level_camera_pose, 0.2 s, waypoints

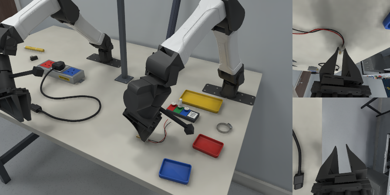R -351 459 530, 23 77 -59, -20 -56 -80, 28. L 1 532 525, -39 91 16, -43 -3 -90, 16. Camera 550, 0 59 81, 100 0 0
R412615382523577441480444420028 L500633381461591516457497410016

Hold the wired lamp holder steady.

L498633379458590513457493410014
